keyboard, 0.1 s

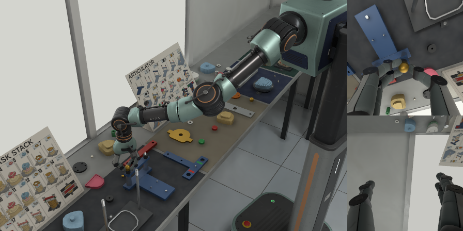R 430 884 1906, -69 25 68, -67 12 -73, 126, tips 0 -75 146, 12 74 147, -12 74 147. L -181 1102 1161, 0 100 1, -87 0 -49, 9, tips 0 13 144, 12 -15 146, -12 -11 146. Base. Camera 2019, 0 59 81, 100 0 0

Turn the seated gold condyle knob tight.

L> w1 e7 x9 thumb 0 10 5 index 0 -8 3 middle 0 -8 4
